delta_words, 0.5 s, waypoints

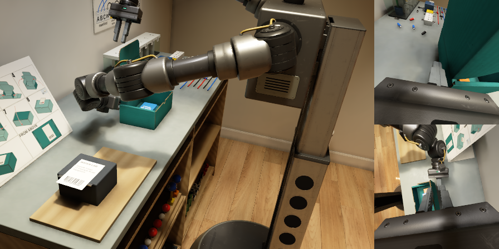R -219 344 1259, -16 87 -46, -96 -4 26, 20. L -226 595 1246, 36 44 82, 92 0 -40, 0. Base. Camera 663, 4 47 88, 100 -8 0

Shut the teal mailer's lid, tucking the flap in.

R left 1 down 1 away 2 tipaway 0 L right 1 away 1 tipaway 0 open 1 B500500500
